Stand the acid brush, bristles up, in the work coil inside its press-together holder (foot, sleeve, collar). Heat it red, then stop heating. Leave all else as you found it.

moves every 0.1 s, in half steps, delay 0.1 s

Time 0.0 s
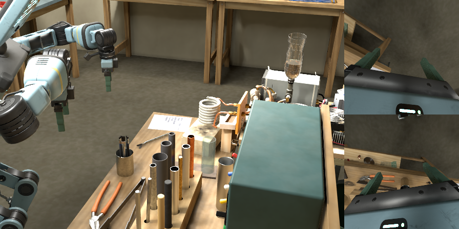C526 R409660569499600500490500600110e399618494 L431678690500600500491500600110e372634740

hold
B504501498
B513504494
B525508488
B538512482
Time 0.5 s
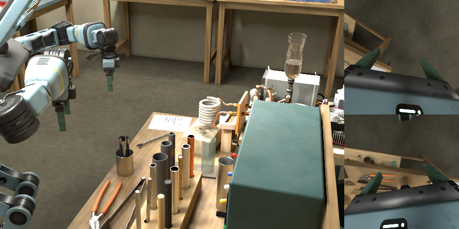C526 R413660570500600500492500600110e402618494 L437678690500600500492500600110e380634741

B548515477
B556518473
B560519471
B561519470
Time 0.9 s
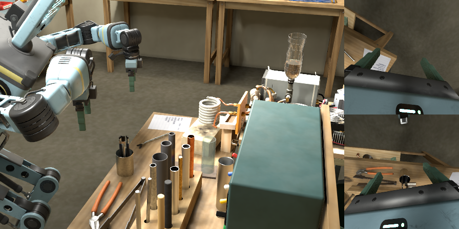C526 R429660571500600500499500600110e411618496 L461678689500600500499500600110e402634743

B559518471
B554516474
B546514478
B536511482
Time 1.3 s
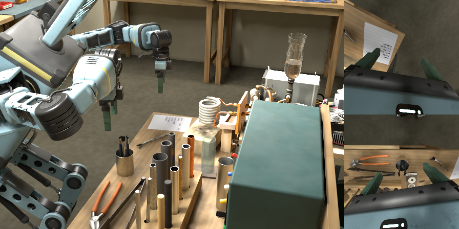C526 R450660571499600500507500600110e426618497 L492678686500600500507500600110e438634744

B525508487
B512504494
hold
hold
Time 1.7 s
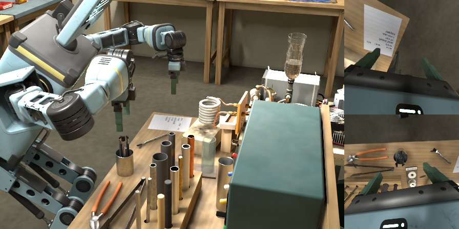C526 R458660570499600500510500599110e433618498 L503679684500600500510500599110e455634744

hold
hold
hold
hold
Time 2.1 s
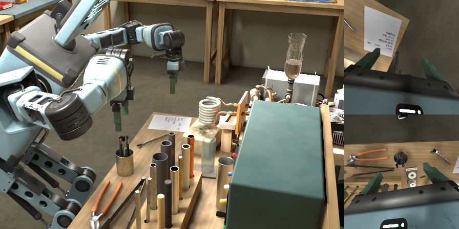C526 R457660570499600500510500600110e433618498 L502678684500600500510500599110e455634744

R512500498497486501500
R527500498492472503500
R540502498488460503500
R546502498487450505495
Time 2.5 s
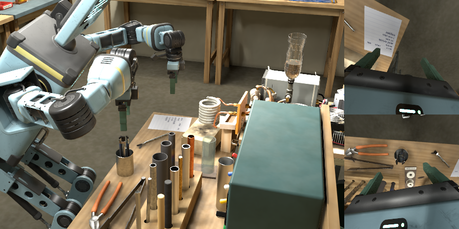C526 R461660570498600497496503600110e435618499 L502678684500600500510500599110e455634744

R552500496485444505500e527486529
R554500497485444505490e525474534
R555500497485444505500e523480532
R555502497485444505495e520472535
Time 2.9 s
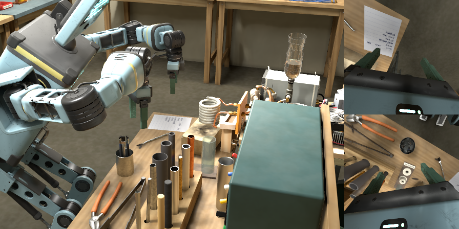C526 R472661569498599486457512589099e441616506 L502678684500600500510500599110e455634744

R556500496485442505500e518474534
R556500496485442505494
R556502496485444505500
R558502496486444503495
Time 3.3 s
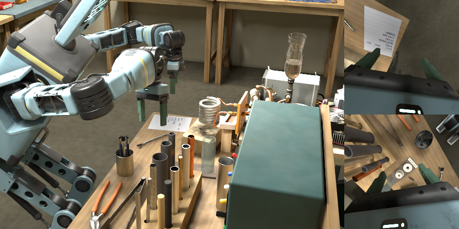C526 R484661568503597475424518562088e446612513 L502678684500600500510500599110e455634744

R557502498486442503500
R557502498485442505494e514496523
R557502498485444505500
R557500498485444505495
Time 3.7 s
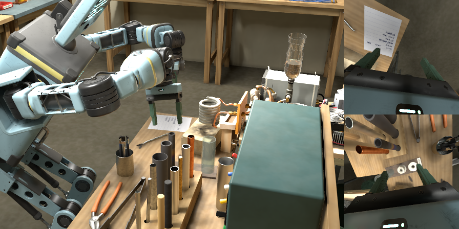C526 R497661568512594468405520523077e450612519 L502678684500600500510500599110e455634744

R556502500485442505500
R558502501485442505496
R558504501485442505500
R556506500485444505500e504498510
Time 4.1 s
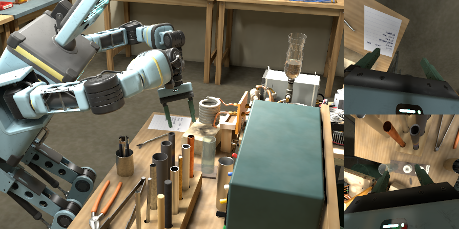C526 R509662568523591466403516480068e452613523 L502678684500600500510500599110e455634744

R556506500486444503500
R558504501486442503500
R558508503485442505500
R556510502485444505500
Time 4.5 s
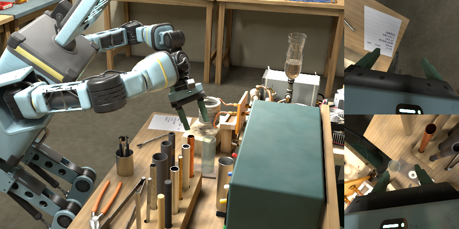C526 R522663568534589468420509440068e454614525 L502678684500600500510500599110e455634744

R547512502486450503500
R536514502488460502500e503504503
R521518502493474501500
R511520500497486501500
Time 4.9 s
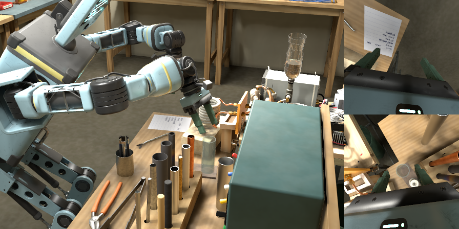C526 R531666569542587473446500416068e455616527 L502678684500600500510500599110e455634744

R504516500
R501504498500498500500
hold
hold
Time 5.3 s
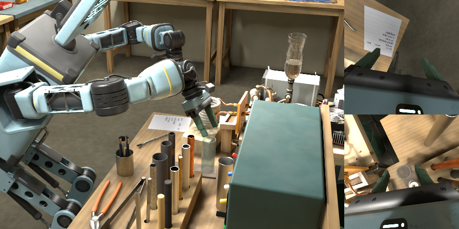C526 R532669568543587474448500414068e455617526 L502678684500600500510500599110e455634744

hold
R498518499
R494534499
R496538500
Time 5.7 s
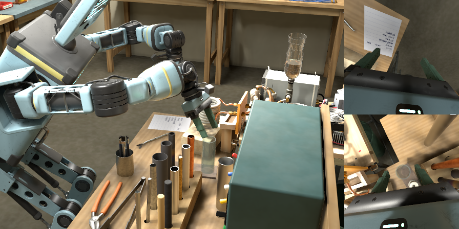C526 R531671568543587474448500414068e455617526 L502678684500600500510500599110e455634744

R498528499
R500522500
R500516500
R500510500
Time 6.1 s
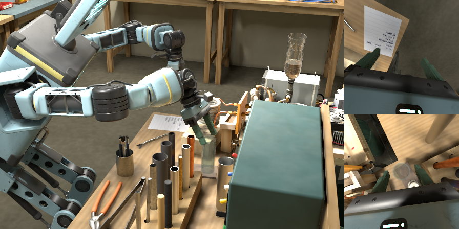C526 R531677568543587474448500414068e456621525 L502678684500600500510500599110e455634744

hold
R500500500
R500498500500500500470
hold
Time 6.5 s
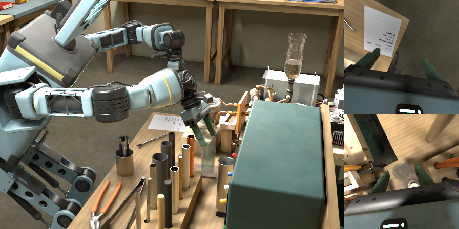C526 R531677568543587474448500414066e456621525 L502678684500600500510500599110e455634744

hold
hold
R500496500
R497474501
R490450502
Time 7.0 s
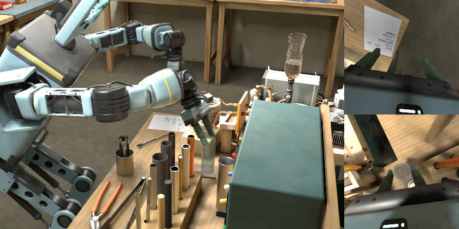C526 R531677568542587474448500414047e456621525 L502678684500600500510500599110e455634744

R465442507e482460486
R436450512
R425472512
R432492512
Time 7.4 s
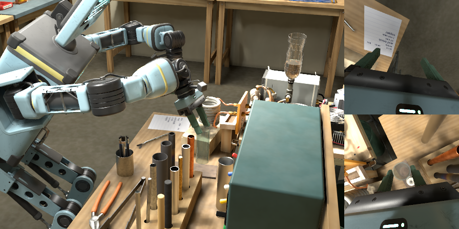C526 R524667570543587474448500414047e453615523 L502678684500600500510500599110e455634744

R446504510
R462504508
R481502503
hold
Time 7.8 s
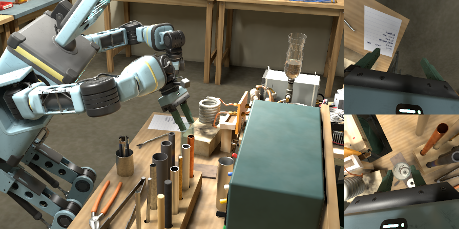C526 R512666572543587474448500414047e450613519 L502678684500600500510500599110e455634744

R500500500
hold
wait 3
R500506500
R498510499
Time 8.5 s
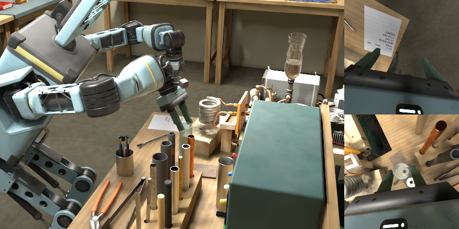C526 R511666572543587474448500414047e450613519 L502678684500600500510500599110e455634744

R498512499
R500512500
R500512500
R500510500
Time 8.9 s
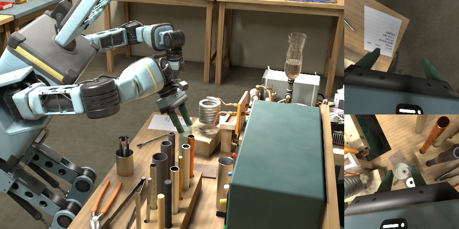C526 R511668572543587474448500414047e450615518 L502678684500600500510500599110e455634744

R500506500
hold
hold
hold
R500512500
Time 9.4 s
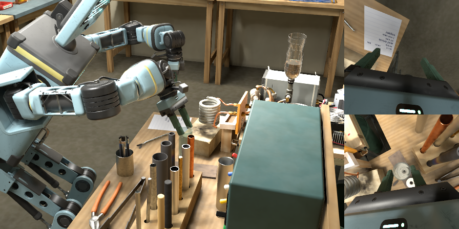C526 R511670572542587474448500414047e450615518 L502678684500600500510500599110e455634744

R500524500
R500530500
R500526500
R500520500e502504501
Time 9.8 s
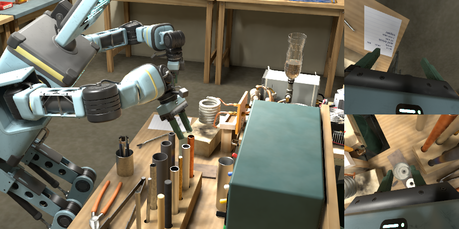C526 R511675572542587474448500414047e451618518 L502678684500600500510500599110e455634744

R500516500e501498503
R500522500e501506498
R500526500
hold
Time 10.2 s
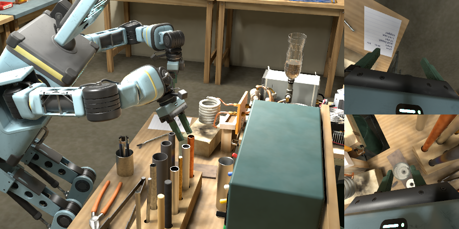C526 R511676572544586473448500414047e451617519 L502678684500600500510500599110e455634744

hold
R499524497
hold
R498518499
R499482502501494503500
R502438505500486500500
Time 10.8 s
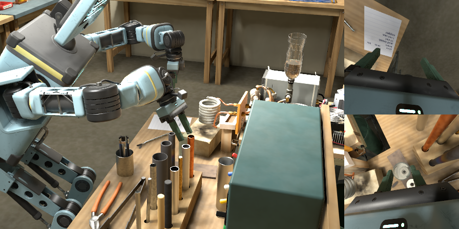C526 R511676572544586474449500414047e451618518 L502678684500600500510500599110e455634744

R510392517499476497500
R509378534500468500500e486448507
R517382553500462500500e494448524
R523390568500460500500e503454538
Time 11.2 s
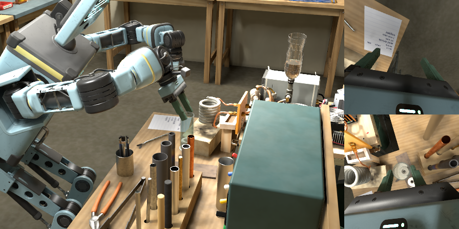C526 R513655577548586483466500406047e449610518 L502678684500600500510500599110e455634744

R528400583500460500500e513460556
R532410594500460500500e519466569
R536424604499462497500
R536436609499462497500
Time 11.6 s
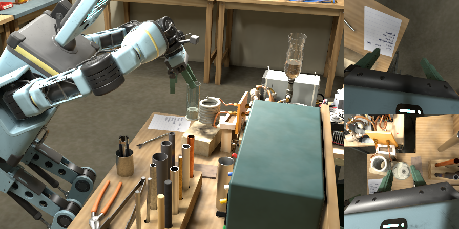C526 R519634595550587498495500400047e451601530 L502678684500600500510500599110e455634744

R532454603500466500500
R530472589500470500500
R523492564500478500500
R514504539501486498500e506502531
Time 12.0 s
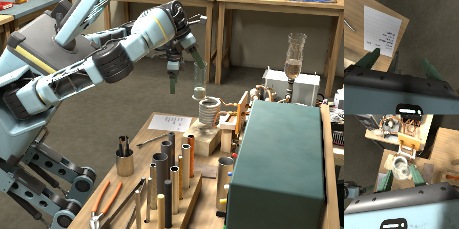C526 R526626618549587510521500402047e457600551 L502678684500600500510500599110e455634744

R506506518
R502502505
R500500500500500500500
hold
hold
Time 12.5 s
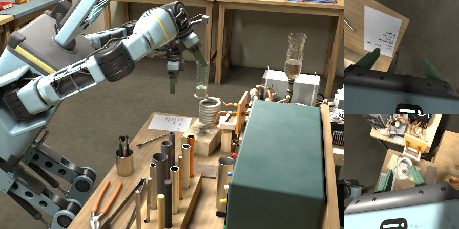C526 R527627620549586512524500403047e457600553 L502678684500600500510500599110e455634744

hold
R519500502
R540502504
R542506505
R532510503
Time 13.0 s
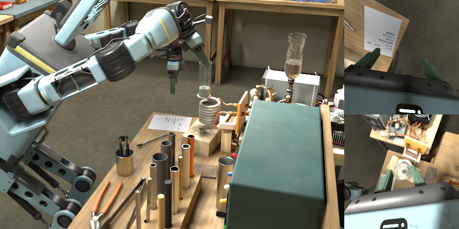C526 R531627620549587512524500403047e458601556 L502678684500600500510500599110e455634744

R517518501
R506534501
R500562500
R500588500e513536475
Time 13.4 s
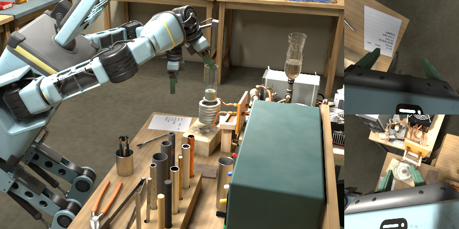C526 R536632621549586512524500403047e459604559 L502678684500600500510500599110e455634744

R500600500e511538474
R500596500e509540478
R498580499e510536487
R498562499e508528492
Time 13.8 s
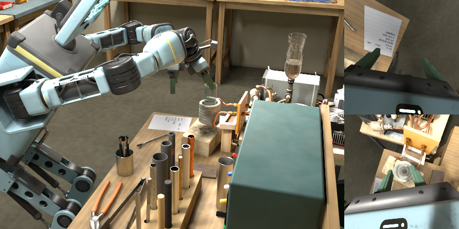C526 R536652621549586512524500403047e462613553 L502678684500600500510500599110e455634744

R499540502
R500526500
R498514499
hold
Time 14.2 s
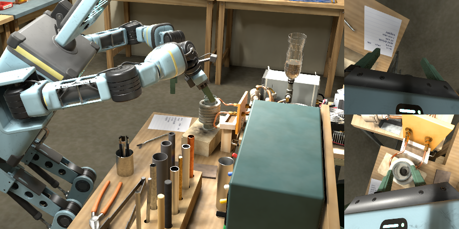C526 R536662621549586512523500403047e463618552 L502678684500600500510500599110e455634744

hold
hold
R500504500499500502515
R500502500500500500521
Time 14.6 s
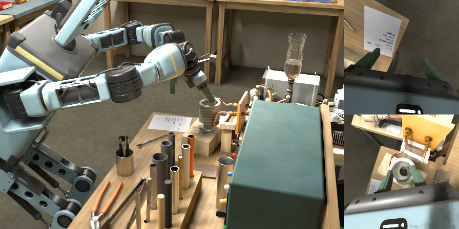C526 R536662621550586512523500403048e463618552 L502678684500600500510500599110e455634744

R500498500
R499492497
R495472496500506500500
R490454487500514500500
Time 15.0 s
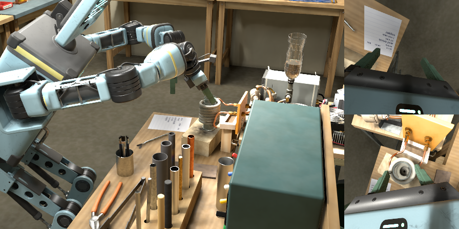C526 R536661620550586512523500403068e463618551 L502678684500600500510500599110e455634744

R464466461500526500500
R440494431500538500500e480468439
R429524417500544500500
R425546416501546503500
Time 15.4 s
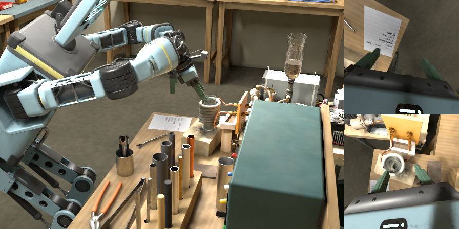C526 R525657608552586499497500400068e459611541 L502678684500600500510500599110e455634744

R426564419501548503500
R430570420499548502500
R431576423499548502500
R434578426499548502500e491524464
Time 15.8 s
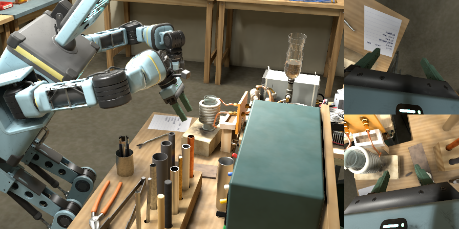C526 R511669593548586484467501406068e456613532 L502678684500600500510500599110e455634744

R436582431499546502500e493528466
R440584437501544503500e495536470
R452578449502540501500e499538482
R465568464499532502500e502534490
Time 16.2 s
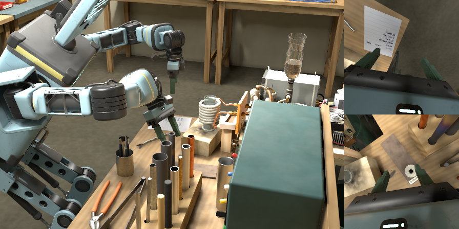C526 R498687579540587469438501422068e455620524 L502678684500600500510500599110e455634744

R480552481499520502500e506528502
R492538492500512500500e506520507
R498522499
hold
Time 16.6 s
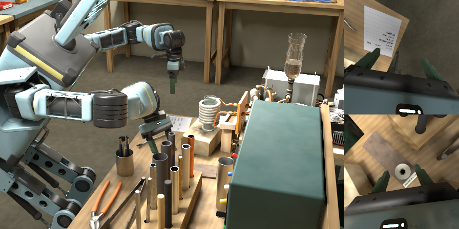C526 R494697575535587464427500431068e455626523 L502678684500600500510500599110e455634744

hold
hold
hold
R500516500 L485510479500490500500
R498532499 L469524454500478500477
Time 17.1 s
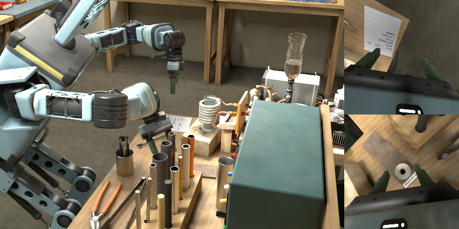C526 R494697575535587464428501431068e456626524 L502678684500600500509500600110e455633744

R499536497 L454536435500468500500
R501528498 L444544422500460500460
R500520500 L437548412500456500468
R500514500500500500470 L436548410500454500462e536520452
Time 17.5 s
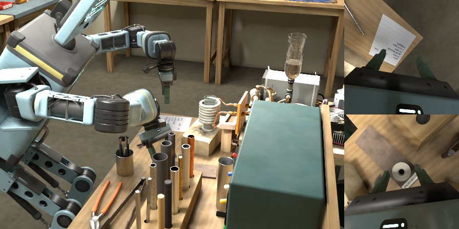C526 R494704575535587464428500431068e456630524 L492687669500600500484500599074e458637740

R500508500 L436548410500454500500e539520445
R499498502500498500500 L435548412500454500500e538528436
R501474503500492500500 L444542422500460500500e533530438
R505444504500486500500 L456532436497466501500e525522447
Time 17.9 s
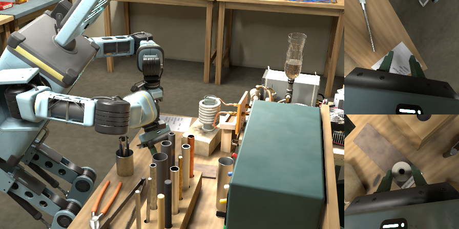C526 R494705575535587464428500430050e456631524 L478697650500600501453499588044e467642728

R510416513500474500500 L467524455497476501500
R520398524500462500500e485438489 L478516471500484500500
R532394537500458500500e487436501 L489508485500492500500
R542398550500456500500
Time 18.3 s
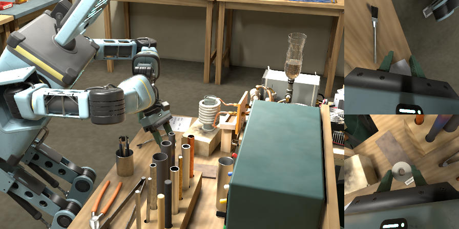C526 R498686579542587473445500416050e454622521 L471701641500600501439500579044e471646718

R550410561499454502500
R560414569500454500500
R563426577498456499500 L500500500
R566434580499456497500
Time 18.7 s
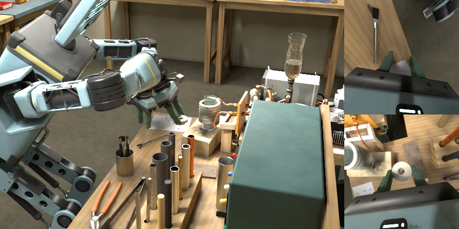C526 R509667592548587488476500403050e454612526 L471702641500600500439500579044e471646718

R570444586501454498500e520488561
R571454584500456500500e520494565
R563470577500462500500e519504562
R553484564501468498500
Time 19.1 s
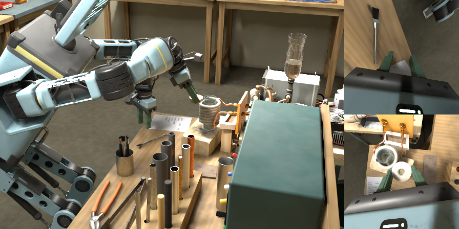C526 R524656610549587504508500400050e458610539 L471702641500600500439500579044e471646718

R540498545501476498500
R525508528501484498500
R512510514
R503504503500498500500
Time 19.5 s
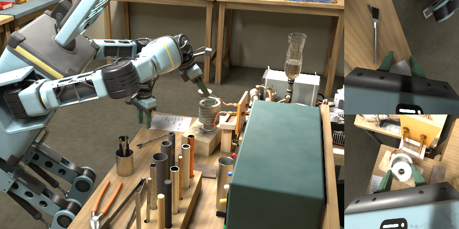C526 R531655619549587512523500403050e461613548 L471702641500600500439500579044e471646718

hold
hold
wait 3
R510502502
R522502505
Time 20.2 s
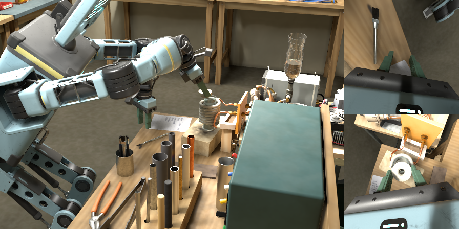C526 R531656619549587512524500403050e461613548 L471702641500600500439500579044e471646718

R523504508
R519504506
R512506503
R506506501
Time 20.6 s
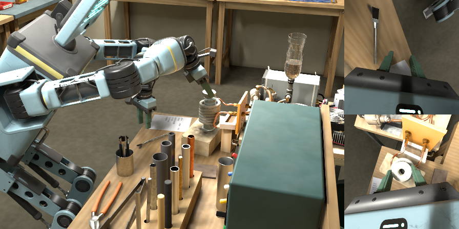C526 R535657620548587512524500403050e462615552 L471702641500600500439500579044e471646718

R502508501
R500510500
R500510500
R500508500
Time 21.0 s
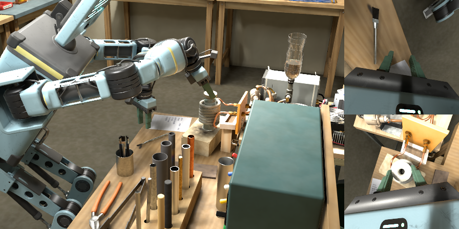C526 R536658621549587512524500403050e462616553 L471702641500600500439500579044e471646718

R500504500
hold
hold
R500506500
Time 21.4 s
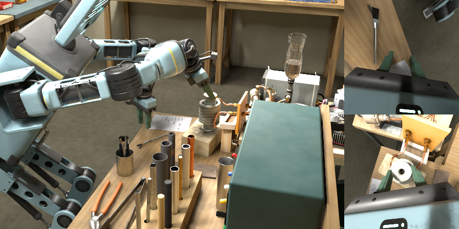C526 R536660621549587512524500403050e462616553 L471702641500600500439500579044e471646718

R500512500
R501516498
R501520498
R501522498
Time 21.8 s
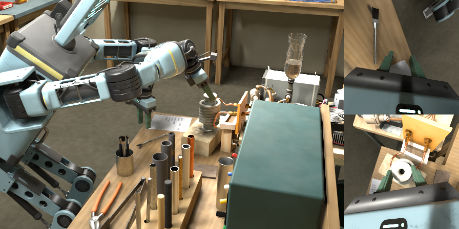C526 R536660621549586513524501403050e463617552 L471701641500600500439500579044e471646718

hold
hold
R500512500499500502512
R500504500500500500518
